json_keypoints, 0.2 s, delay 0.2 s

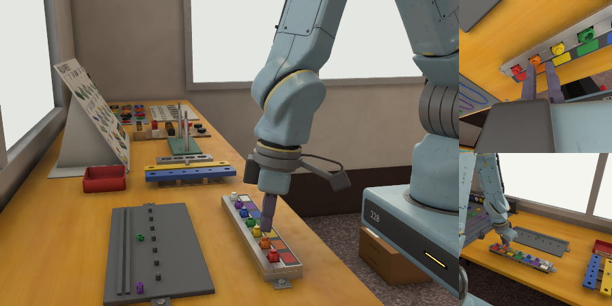R 443 91 58, 14 -5 -99, -29 -96 0, 15. Base. Camera 626 693 321, -20 -95 -24, -98 21 -1
{"arm": {"points": [426.5, 96.2, 176.9, 448.0, 107.4, 58.1, 437.9, 73.9, 58.3]}, "base": [0.0, 0.0, 0.000]}

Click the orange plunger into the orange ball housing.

{"arm": {"points": [445.1, 88.9, 177.6, 445.2, 106.9, 57.7, 445.1, 72.0, 57.5]}, "base": [0.0, -0.1, 0.000]}
